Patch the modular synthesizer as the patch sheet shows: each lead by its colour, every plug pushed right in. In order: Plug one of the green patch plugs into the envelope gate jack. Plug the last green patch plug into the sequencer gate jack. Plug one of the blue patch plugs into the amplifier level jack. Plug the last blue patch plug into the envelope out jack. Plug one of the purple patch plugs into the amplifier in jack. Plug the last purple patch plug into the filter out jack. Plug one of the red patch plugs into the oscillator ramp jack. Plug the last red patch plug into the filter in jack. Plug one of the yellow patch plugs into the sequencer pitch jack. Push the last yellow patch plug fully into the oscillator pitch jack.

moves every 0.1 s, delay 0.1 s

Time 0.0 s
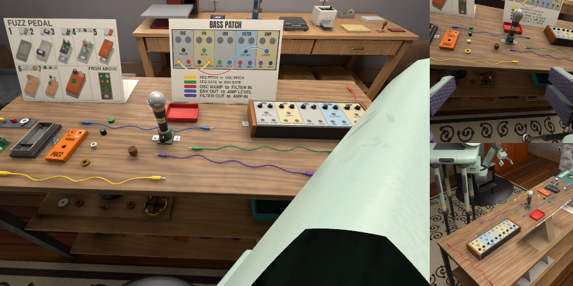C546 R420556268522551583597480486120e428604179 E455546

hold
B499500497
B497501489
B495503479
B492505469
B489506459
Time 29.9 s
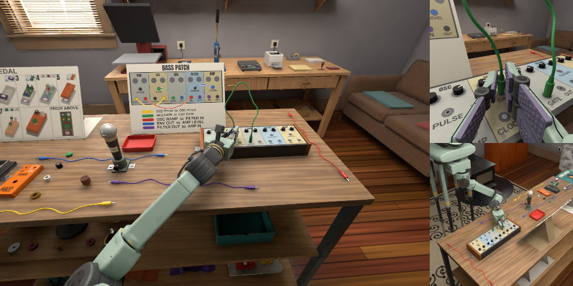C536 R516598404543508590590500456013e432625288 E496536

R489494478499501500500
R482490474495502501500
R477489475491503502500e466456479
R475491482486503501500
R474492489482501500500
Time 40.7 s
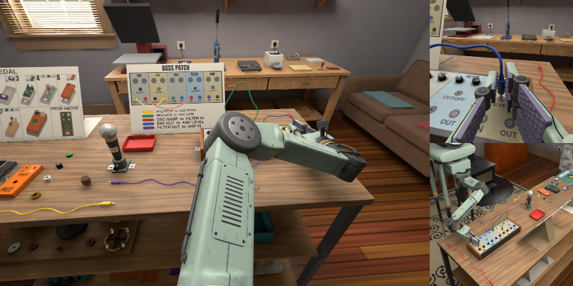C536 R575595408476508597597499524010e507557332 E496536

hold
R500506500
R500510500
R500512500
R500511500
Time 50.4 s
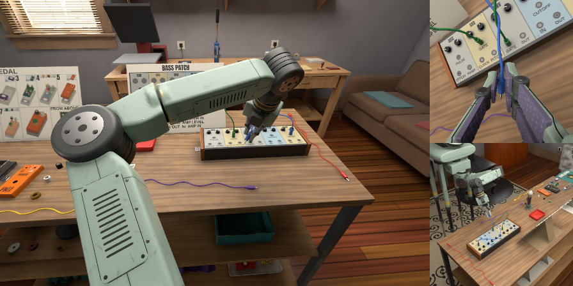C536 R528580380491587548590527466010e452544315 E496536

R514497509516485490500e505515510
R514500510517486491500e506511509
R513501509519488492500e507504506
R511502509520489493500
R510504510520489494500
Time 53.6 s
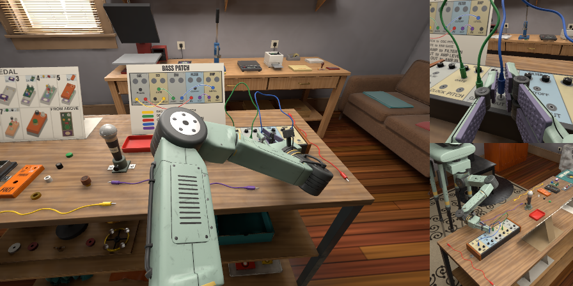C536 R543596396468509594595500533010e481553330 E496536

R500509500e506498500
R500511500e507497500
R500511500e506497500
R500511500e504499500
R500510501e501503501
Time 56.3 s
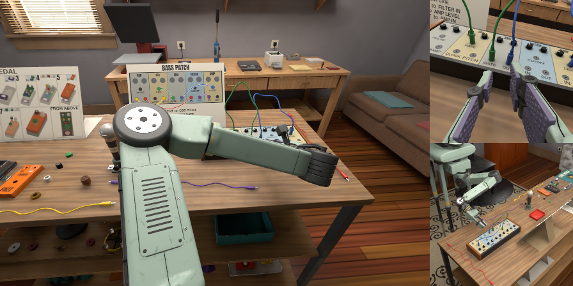C536 R541598381481548586595486528025e464548323 E496536

R484503482482495482500
R484501482482492483500
R484500482481489484500
R484498481481487486500
R485497481482485488500
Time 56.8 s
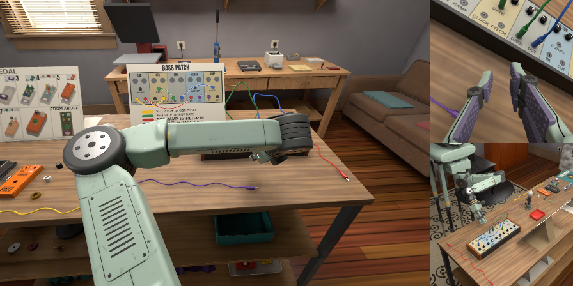C536 R533598371494578562583469547025e447557317 E496536

R486497483481483489500
R488497484481482490500e495495495
R490496485482481491500e497485493
R492494486483480492500e500489496
R494496488483479493500
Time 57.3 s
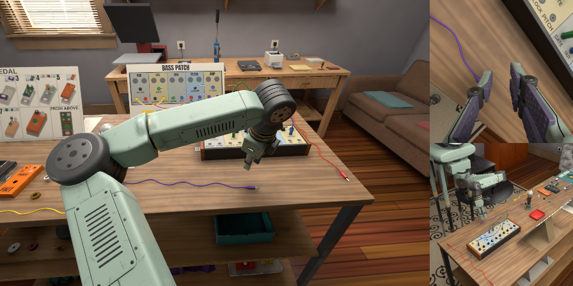C536 R526596361497595531557476579025e443556314 E496536

R496498490484478492500e500494498
R497500491486478492500e496489493
R497502492488479492500e495495494
R499510494491484494500
R499518497494489496500
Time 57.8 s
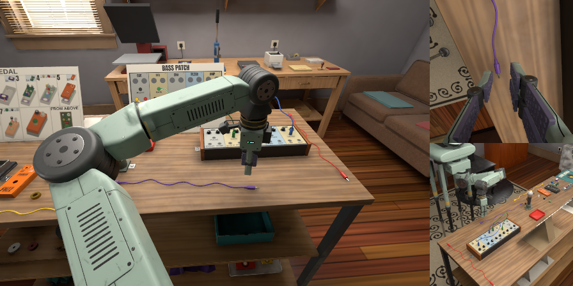C536 R523595356505600504518495598025e442553312 E496536

R500519498498494498500
R500516499
R500509500
hold
hold
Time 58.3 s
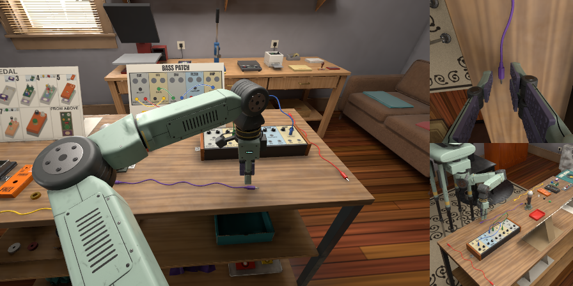C536 R523603355508600500507499600025e440558312 E496536

R500500500
R500502500
R501510500
R501518500499500500500
R500520500
R500517500
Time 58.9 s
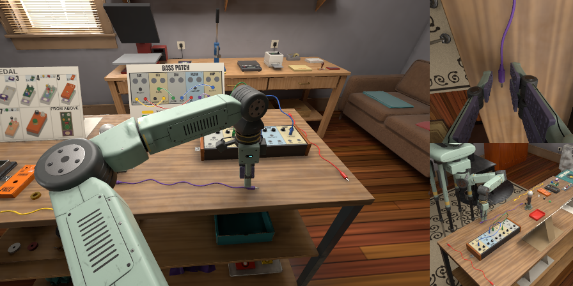C536 R523608354508600499507500600025e440560312 E496536

R500513500
R500510500500500500494
R500506500
R500502500500500500475
hold
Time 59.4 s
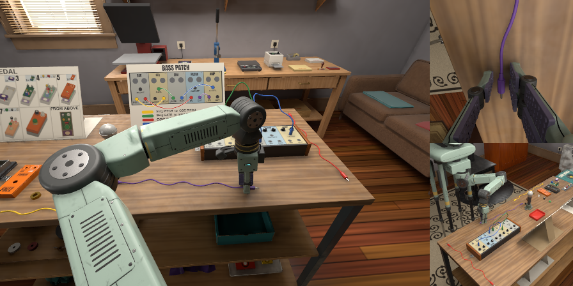C536 R523614355508600499507500600022e439562312 E496536

hold
hold
hold
hold
hold
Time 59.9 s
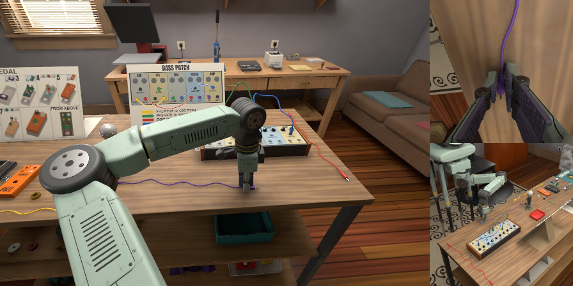C536 R523614355508600499507500600010e439562312 E496536

hold
R500488500
R501474500501501501500e505489501
R505468501505506507500
R510469502508512514500
R514474503511515518500
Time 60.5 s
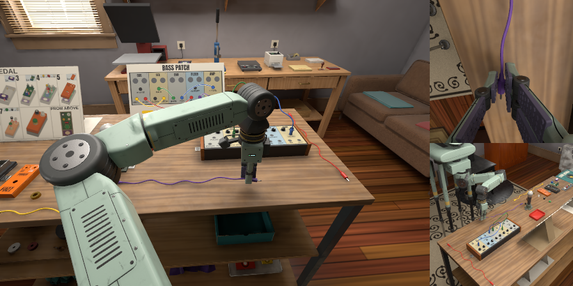C536 R525604355501600504513496599010e442557313 E496536

R515477503513515518500
R516479504514515516500
R519479506514516516500
R522479508514516516500
R524478510515515515500e533487508
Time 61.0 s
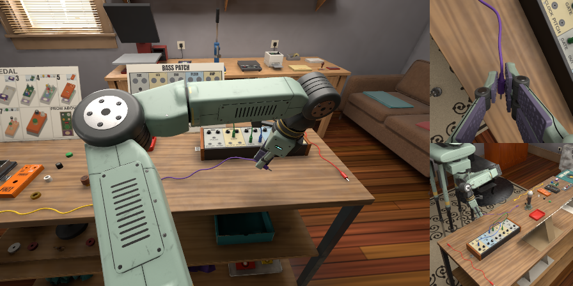C536 R534591357475591532545482587010e460539317 E496536

R526479512515515514500e532497511
R528481514515515514500e533492507
R529483517514514514500e534491505
R529484519514513514500e532500508
R529488523514513514500e532501507
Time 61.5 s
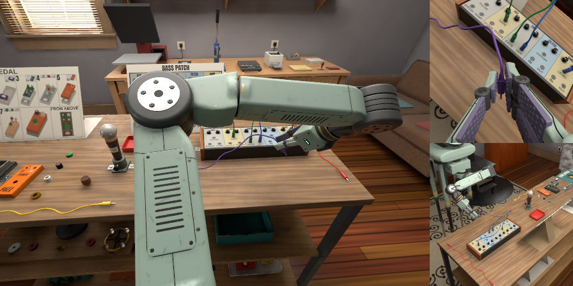C536 R549580365465570562572478566010e478534321 E496536

R529491525513512515500e532498504
R528494528513511516500e531506507
R527499530514510516500e529512508
R523505532514509516500
R521509532515508516500
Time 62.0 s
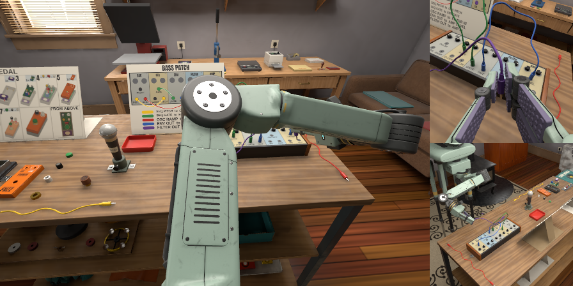C536 R565577380463541584589488545010e496536324 E496536

R516514532515506515500
R512520532514505513500
R506525529511503509500
R501525522507502504500
R499523513
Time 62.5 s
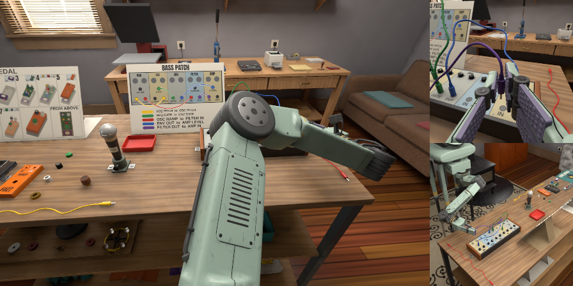C536 R572586396464511593593500536010e510544327 E496536

R498519505
R499511500500500500500
hold
hold
hold
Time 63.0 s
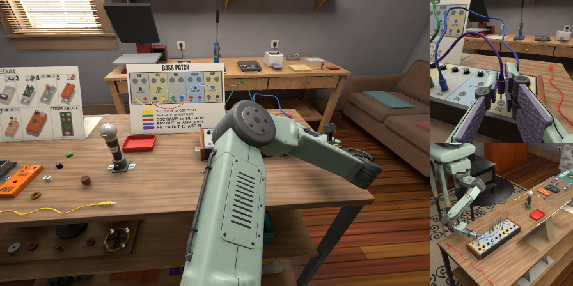C536 R571593398465509593593500536010e512549329 E496536

R500501501
R500503501
R500505500
R500504500
R500505500
R500506500
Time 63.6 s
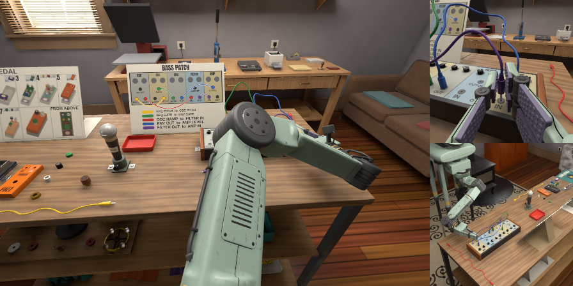C536 R571594398465509593593500536010e512550329 E496536

R500505500
hold
hold
hold
R500505501
R500509501
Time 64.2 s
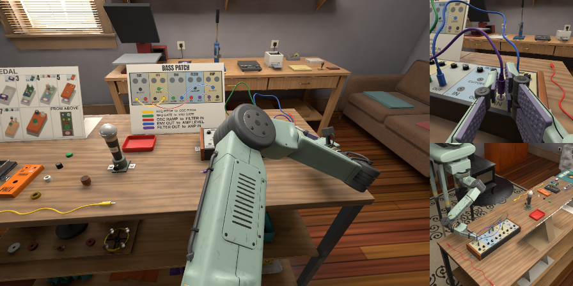C536 R571596398465508593593500536010e513551330 E496536

R500512501
R500511500
R500511501
R500511501
hold
